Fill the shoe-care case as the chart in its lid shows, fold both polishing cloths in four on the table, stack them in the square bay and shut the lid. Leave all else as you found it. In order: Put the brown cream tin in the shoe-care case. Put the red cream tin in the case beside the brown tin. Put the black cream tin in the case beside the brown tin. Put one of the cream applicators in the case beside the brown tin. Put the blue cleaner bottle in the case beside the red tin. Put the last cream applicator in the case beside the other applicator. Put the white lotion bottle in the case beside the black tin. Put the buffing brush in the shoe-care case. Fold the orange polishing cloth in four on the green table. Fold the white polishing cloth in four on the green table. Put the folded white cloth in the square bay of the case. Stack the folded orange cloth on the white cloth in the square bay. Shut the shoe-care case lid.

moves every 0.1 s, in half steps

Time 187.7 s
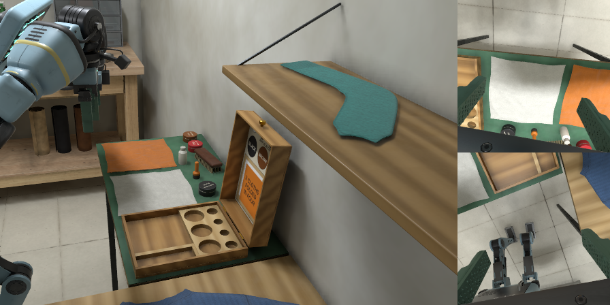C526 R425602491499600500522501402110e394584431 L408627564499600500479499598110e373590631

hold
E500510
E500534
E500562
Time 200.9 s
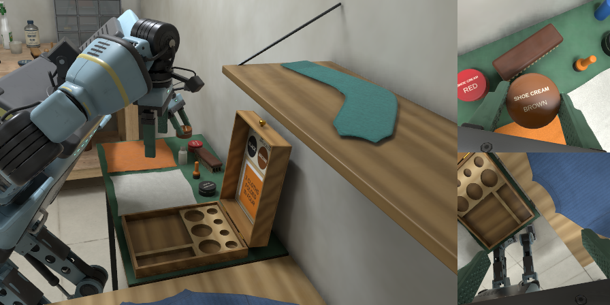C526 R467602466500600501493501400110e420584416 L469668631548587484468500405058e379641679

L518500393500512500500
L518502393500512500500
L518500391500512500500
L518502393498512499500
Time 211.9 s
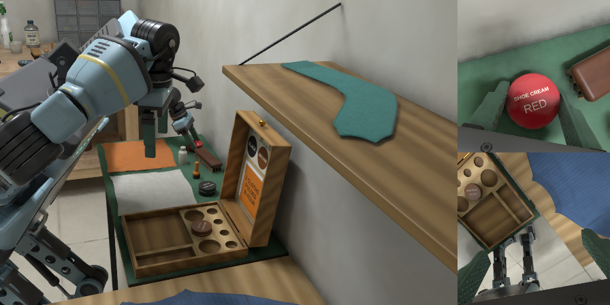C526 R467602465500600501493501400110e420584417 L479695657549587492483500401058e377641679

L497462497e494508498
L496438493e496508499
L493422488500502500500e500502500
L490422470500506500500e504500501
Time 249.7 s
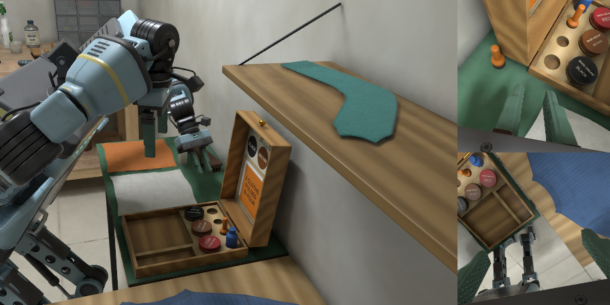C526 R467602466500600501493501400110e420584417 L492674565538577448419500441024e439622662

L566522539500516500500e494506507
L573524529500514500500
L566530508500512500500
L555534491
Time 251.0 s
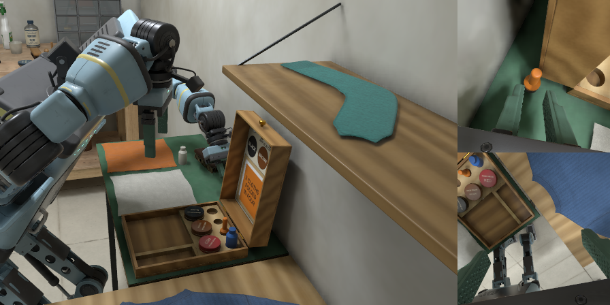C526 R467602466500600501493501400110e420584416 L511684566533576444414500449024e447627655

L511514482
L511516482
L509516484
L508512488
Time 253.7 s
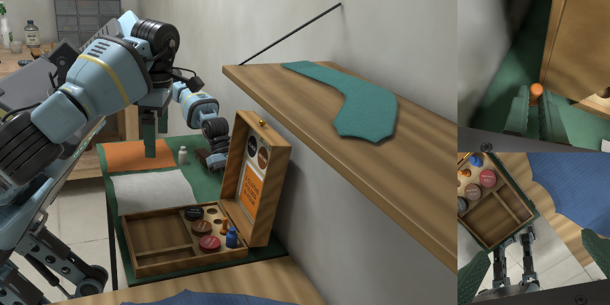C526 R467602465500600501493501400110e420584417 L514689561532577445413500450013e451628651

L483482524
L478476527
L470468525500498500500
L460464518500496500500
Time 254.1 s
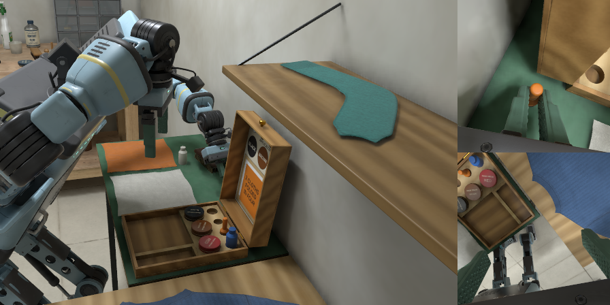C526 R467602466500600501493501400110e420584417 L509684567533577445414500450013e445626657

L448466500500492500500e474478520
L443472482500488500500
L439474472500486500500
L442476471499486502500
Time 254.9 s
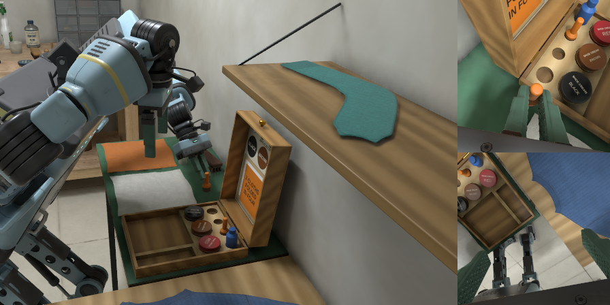C526 R467602466500600501493501400110e420584417 L491674555544577453426501433013e448619653

L510500428500474500500
L514500429499474502500
L522502431499478502500e550492412
L528506437500482500500e540494416
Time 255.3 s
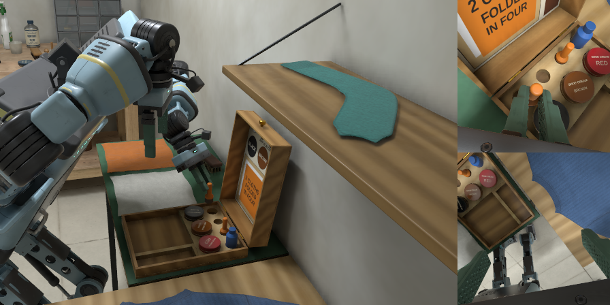C526 R467602465500600501493501400110e420585417 L494674539551577462440500420013e461617634

L530510446498484499500e532504432
L529516456498486499500
L520528472
L510536488500498500500
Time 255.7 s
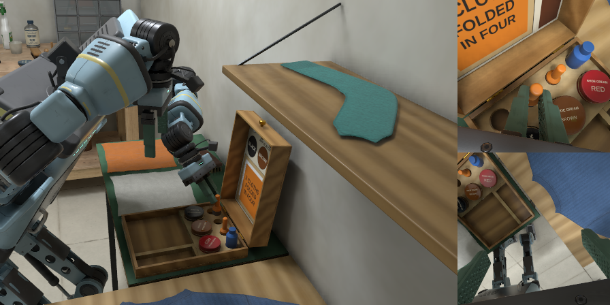C526 R467602465500600501493501400110e420584416 L500678528555577468450500414013e467620621

L505528495
L502522499
L500512500
hold
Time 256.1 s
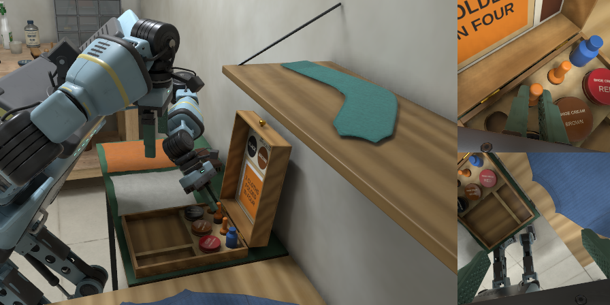C526 R467602465500600501493501400110e420584416 L501683527556577468450500413013e467623620

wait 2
L502502501
L502504501
L500506500
L500506500
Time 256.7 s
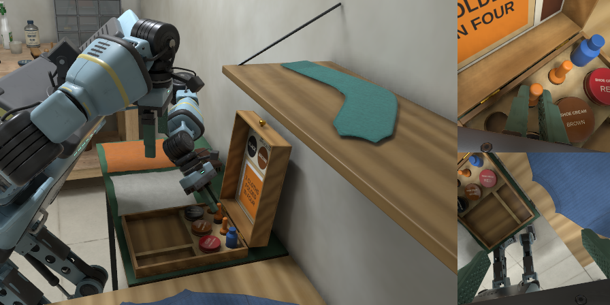C526 R467602465500600501493501400110e420584416 L501684527556577468450500414013e467624621

L500506500
L500508500
L500510500
L500512500e501500496
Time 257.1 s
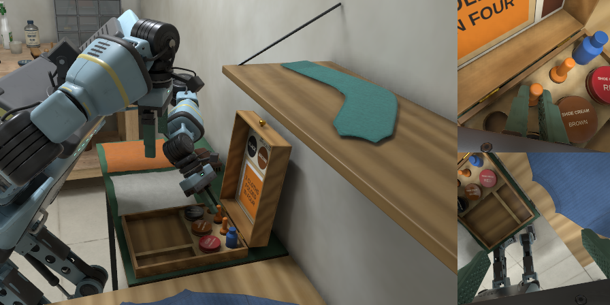C526 R467602465500600501493501400110e420584416 L501686527556577468450500413013e468625620

L500512500
L500508500
L500504500
hold
hold
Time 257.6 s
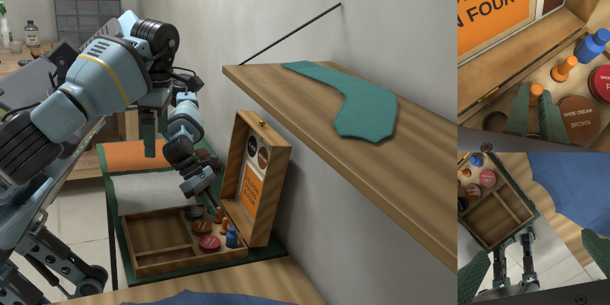C526 R467602466500600501493501400110e420584417 L501687527556576467450500414013e468625620

L500504500502500501517
hold
hold
hold
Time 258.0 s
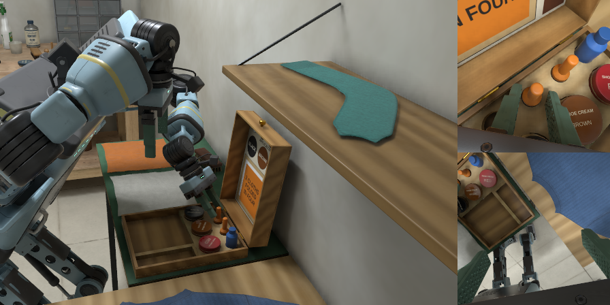C526 R467602465500600501493501400110e420584417 L501688527556577468450501414030e468625620

hold
hold
L493486504
L485470510499500502500
L476458525501502502500
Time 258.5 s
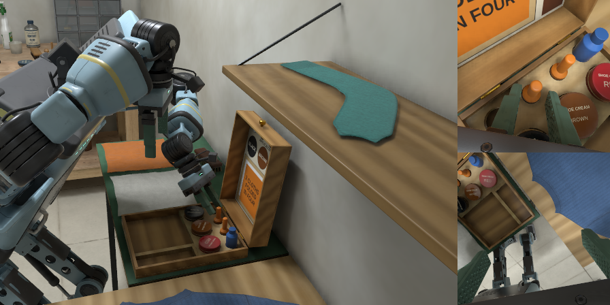C526 R467602465500600501493501400110e420584417 L500684528555577468450500414030e467623621

L470454539503506505504
L469462558503512505500e467468564
L469474574504516507503e456474583
L469480587504518507500e444488594
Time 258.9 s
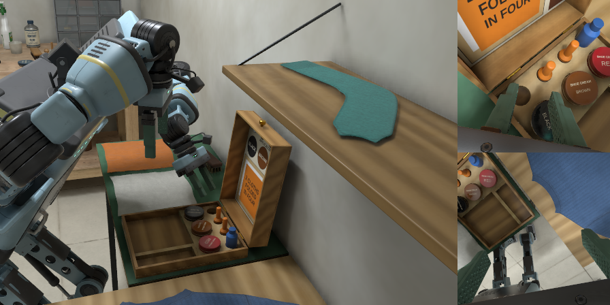C526 R467602465500600501493501400110e420584417 L494677538551579466444500417037e460617635

L470484591504520507503e433490597
L470490591506520508500
L470490591507518506500
L471492594505514504500
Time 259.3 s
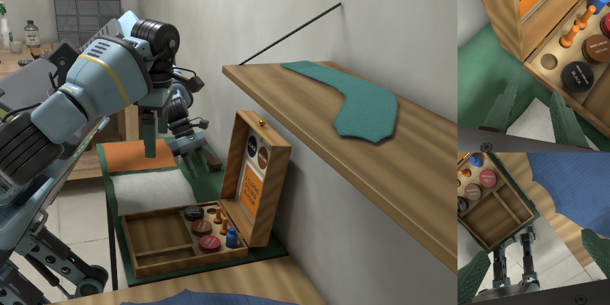C526 R467602465500600501493501400110e420584417 L486673561540583462432500427040e444617656

L471498594503510503504
L473500594501506502500e406524567
L473500594501504502500e403526558
L473500596503504503500
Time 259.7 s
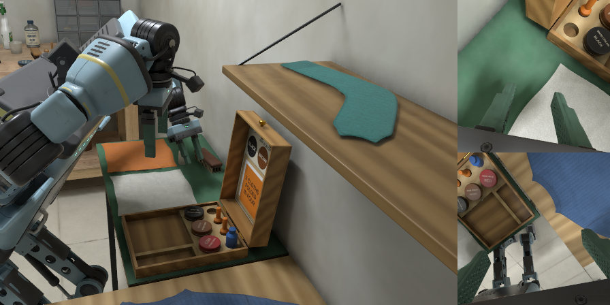C526 R467602466500600501493501400110e420584417 L481672579537584461428500431044e423623672

L473502594503504503504
L473502594503504503500
L473502594503504503500
L474504592502504501500
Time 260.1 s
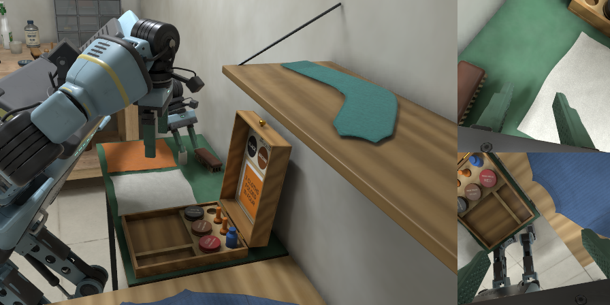C526 R467602466500600501493501400110e420584417 L474672603534586461426500433048e401632679

L474508592502504501500
L475516582501504502500e427536500
L478524569501502502503
L486524550
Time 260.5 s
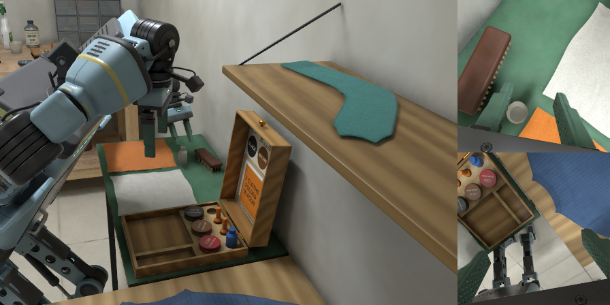C526 R467602466500600501493501400110e420584417 L469676621532586461424499435051e384640680

L489520530502500501500
L494510513
L499504504
hold
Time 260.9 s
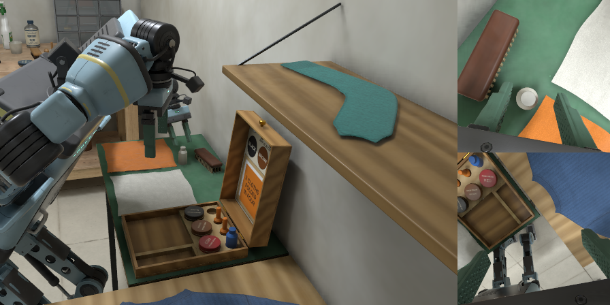C526 R467602465500600501493501400110e420584417 L468678625532586461424500435051e380641679

hold
L502524501
L501548502
L503556503
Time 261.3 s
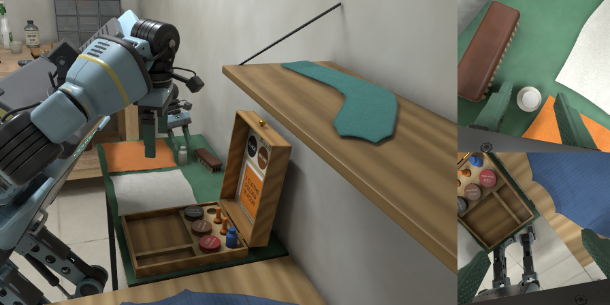C526 R467602465500600501493501400110e420584417 L468685625532586461424499435051e380641679

L503552503502502499500
L500532500
L500510500500500500500
L500500500
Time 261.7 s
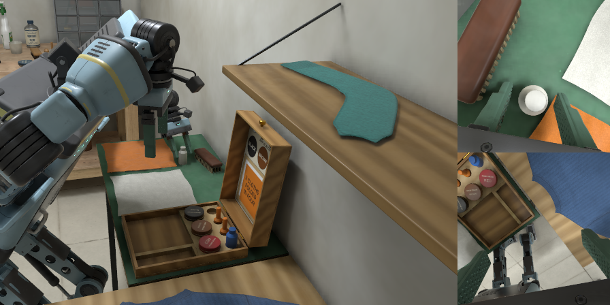C526 R467602465500600501493501400110e420584417 L468691626532587462423500436051e380640679

hold
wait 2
L500500500500500500496
hold
L500500500500500500496
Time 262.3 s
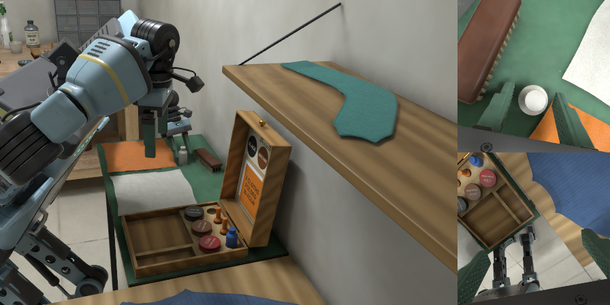C526 R467602465500600501493501400110e420584417 L468691626532587462423500436047e380640679

hold
L500500500500500500496
hold
L500500500500500500496
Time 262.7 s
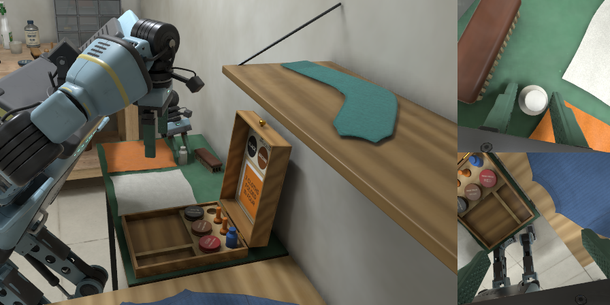C526 R467602465500600501493501400110e420584417 L468691626532587462423500436039e380640679

hold
L500500500500500500496
hold
L500500500500500500496
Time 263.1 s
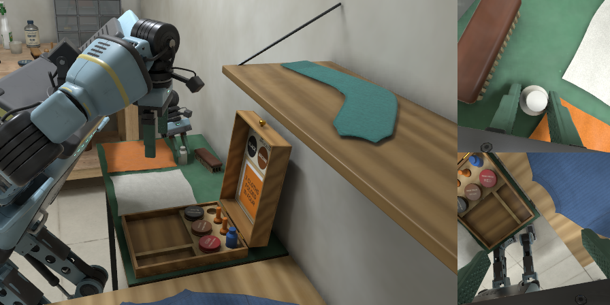C526 R467602465500600501493501400110e420584417 L468691626532587462423500436031e380640679

hold
L500500500500500500496
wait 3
L501484498e502508499
L502468492
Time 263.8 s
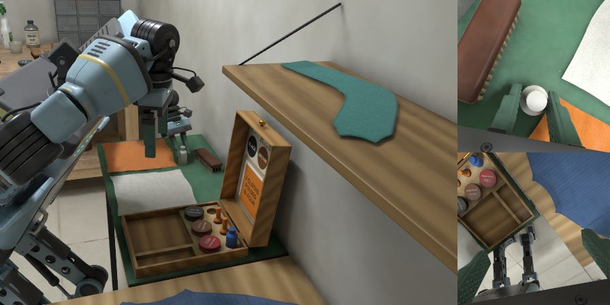C526 R467602466500600501493501400110e420584417 L468689626532587462423500436030e380641679

L506456479500498500500
L512454464
L521462441500498500500
L526474424500496500500
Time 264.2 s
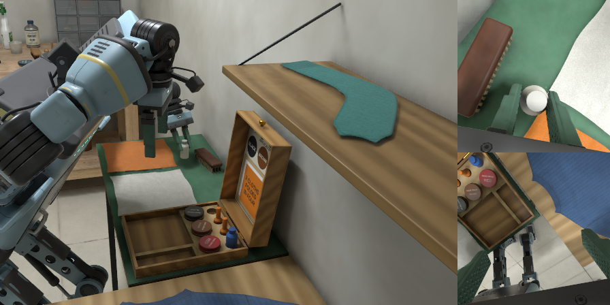C526 R467602466500600501493501400110e420584417 L471680617533587462424500435030e388638680

L528480416500494500500
L529482413498494499500
L529484413498494499500
L529486411500494500500e599456472
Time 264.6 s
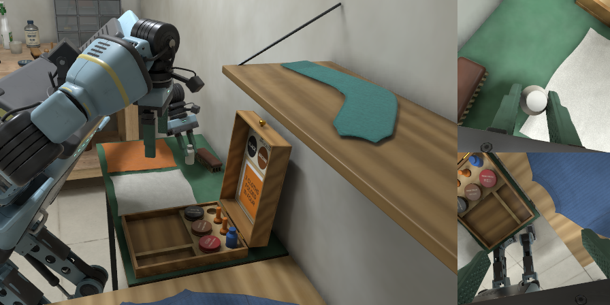C526 R467602466500600501493501400110e420584417 L477677599534587464427500431030e408630677

L531490413500490500500e602456462
L531494413500486500500e600454454
L529498411498486499500
L531498411498484499500
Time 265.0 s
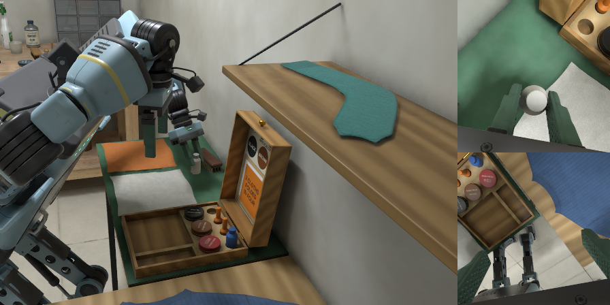C526 R467602465500600501493501400110e420584417 L484675579537587467434500425030e431620667

L531498413500484500500
L531498413500484500500
L531498413498484499500e576476414
L531500413499484498500e569478409
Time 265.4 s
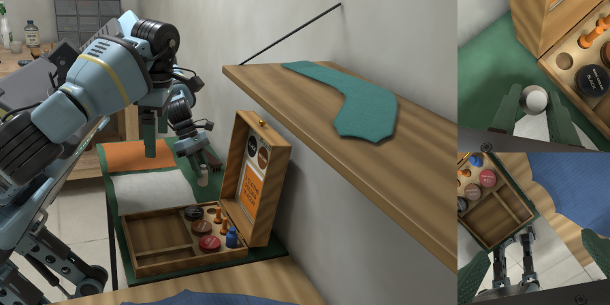C526 R467602465500600501493501400110e420584417 L490675560541587472443500418030e450615649

L530502415501484498500e563488410
L529508421500486500500e551492415
L525524441500490500500
L517540461500494500500
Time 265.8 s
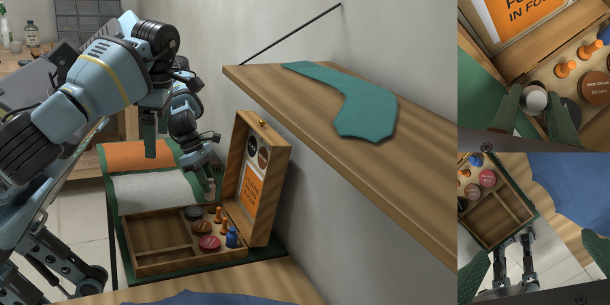C526 R467603465500600501493501400110e420584417 L496677544544587476452500413030e462613631

L512540480
L507530491
L503516497
hold
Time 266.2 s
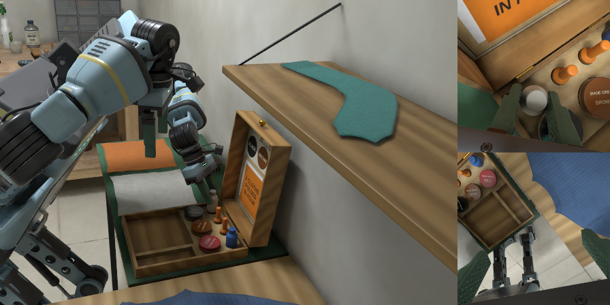C526 R467602466500600501493501400110e420584417 L498685540544587477453500412030e464617627

hold
hold
L499502502
hold
L498504499
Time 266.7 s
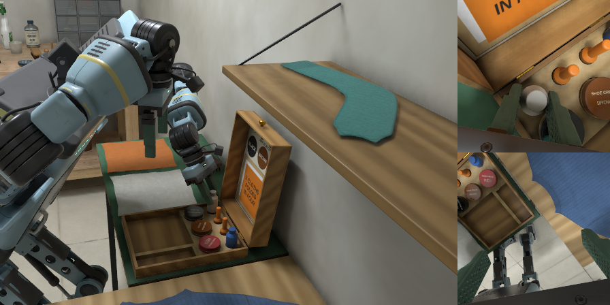C526 R467602465500600501493501400110e420584417 L498685540544587477453500412030e464618627

L498504499
L500506500
L500506500
L500508500
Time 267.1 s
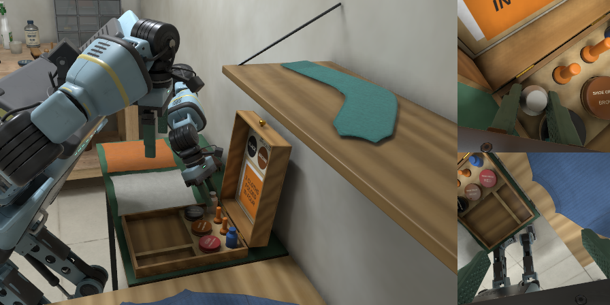C526 R467602465500600501493501400110e420584417 L498686540544587477453500412030e464618627

L500510500
L500512500
L500512500
hold
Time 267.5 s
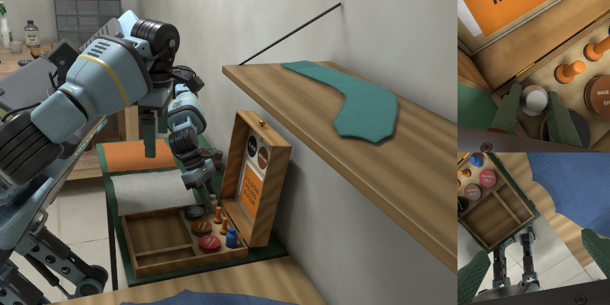C526 R467602465500600501493501400110e420584417 L498689540544587477453500412030e465620627

L500502500
hold
hold
L500500500500500500513
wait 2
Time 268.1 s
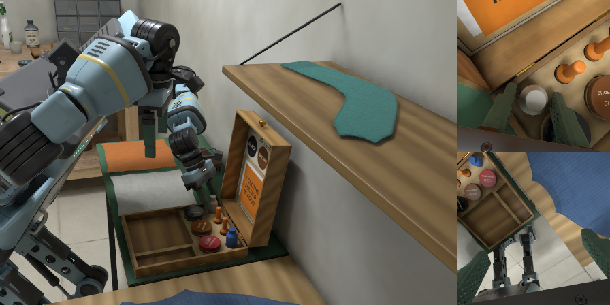C526 R467602465500600501493501400110e420584417 L498689540544587477453500412043e465620627

hold
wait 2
L495484503
L490466507e492474508
L484448514
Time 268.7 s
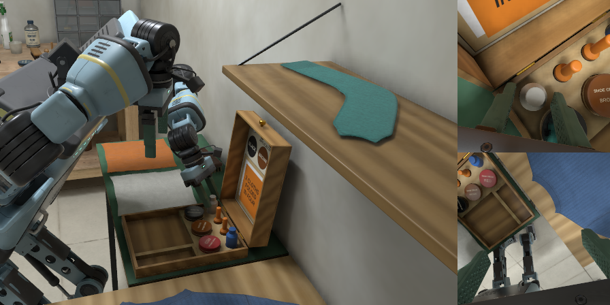C526 R467602465500600501493501400110e420584417 L497687540544587477453500412043e464618628

L479440523500504500505
L479450546500512500500
L481468567500518500506
L480482584500522500500e438500595
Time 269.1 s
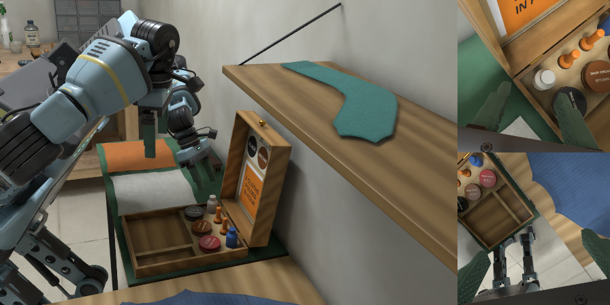C526 R467602465500600501493501400110e420584417 L493676548543587474448500415054e457613640

L483490591500526500505e427508598
L483494591500528500500e422522590
L485496591500526500500e415526586
L488498594499524502500e415530574
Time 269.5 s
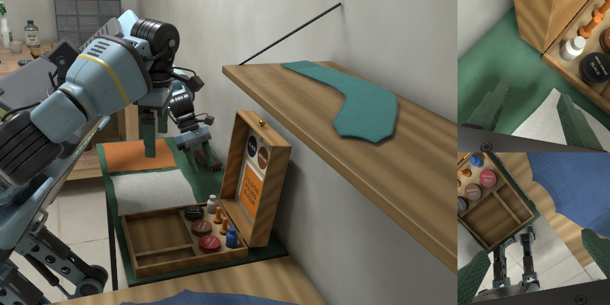C526 R467602465500600501493501400110e420584417 L489673570536586465431500428059e439617661

L492498595502520501500e419530560
L498500595502518501500e421530552
L502504594502516501503e428526540
L504504597500514500500
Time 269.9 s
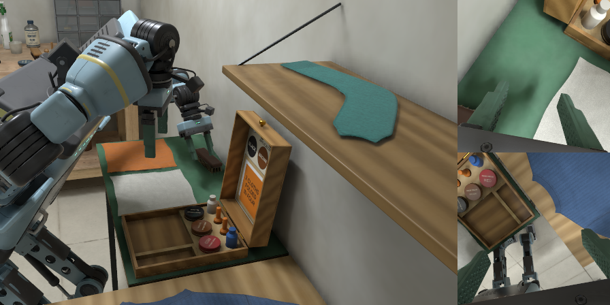C526 R467602465500600501493501400110e420584417 L488673592531587460421500438062e421624673

L504502595500514500500
L504504597502514501500
L504506595502512501500
L503512586500510500500
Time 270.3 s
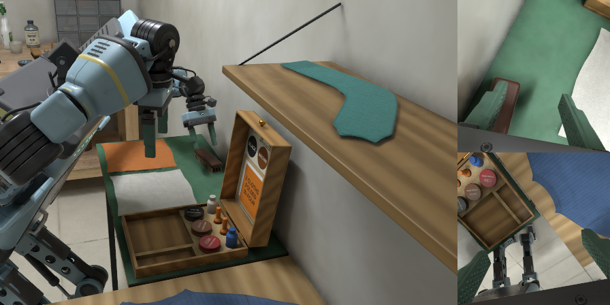C526 R467602466500600501493501400110e420584417 L489674613526587457416499446062e409629677

L500518573500508500500
L499518554
L501514534
L499508516
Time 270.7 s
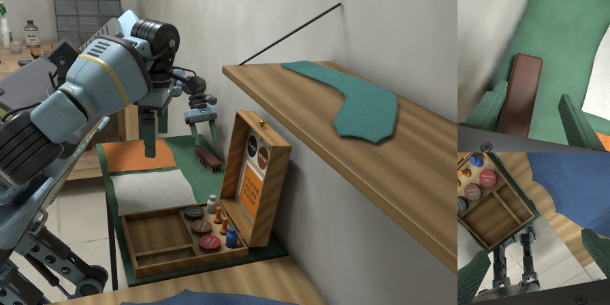C526 R467602466500600501493501400110e420584417 L489677625525586456414499450062e404631678

hold
hold
hold
L504510501
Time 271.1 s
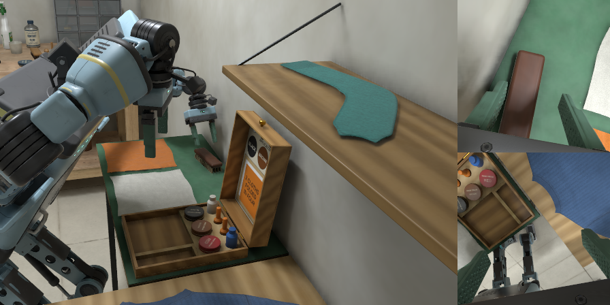C526 R467602465500600501493501400110e420584417 L489678626525586456414499449062e404632679

L505522504
L506536508
L506546510502500499500
L504550507
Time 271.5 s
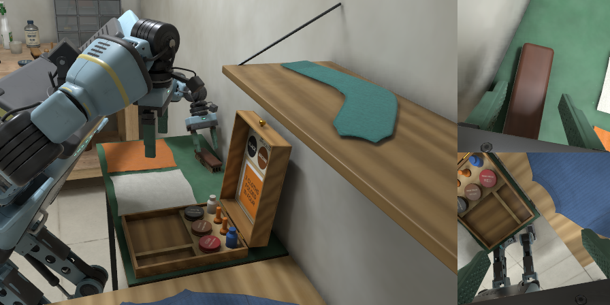C526 R467602466500600501493501400110e420584417 L490686627525587457414500450062e404632678

L503548505
L503538503
L504524501
L500512500
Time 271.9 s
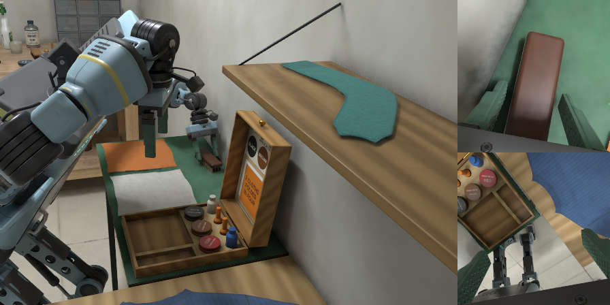C526 R467602466500600501493501400110e420584417 L491694628525587457414500449062e406633678

hold
hold
L500500500
L500500500500500500492
hold
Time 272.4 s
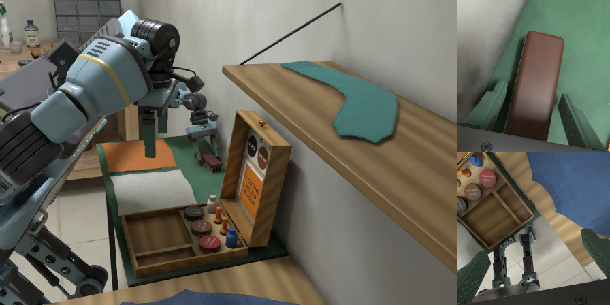C526 R467602465500600501493501400110e420584417 L491694628525587457414500449057e405633678

L500500500500500500492
hold
L500500500500500500492
hold
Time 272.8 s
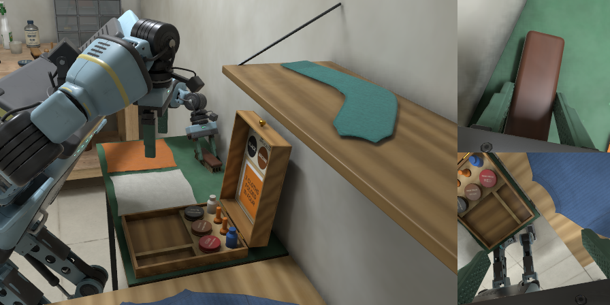C526 R467602465500600501493501400110e420584417 L491694628526587457414500449048e405633678

hold
hold
L498486499500500500492
L497468497500502500500
L493450490500504500500
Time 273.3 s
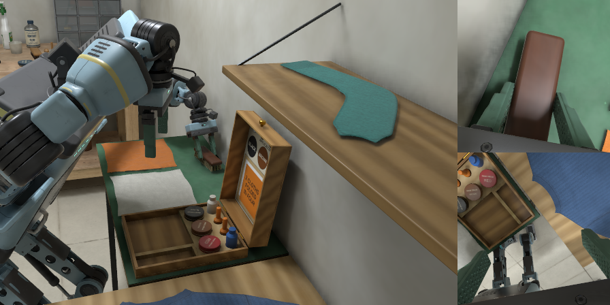C526 R467602466500600501493501400110e420584417 L491690627525587457413500450047e405633678

L487442480500506500500
L477444462500512500500
L472454444500516500500
L466462430500520500500
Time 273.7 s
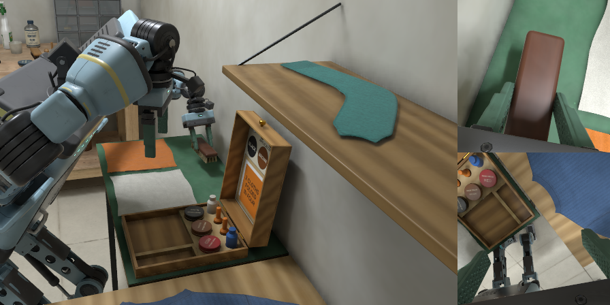C526 R467602466500600501493501400110e420584417 L486679619522587455410501457047e405632678

L463466425500524500500
Re498500499 L464468423499526502500e525482493
L464472421499526502500e532476490
L468474422498526499500
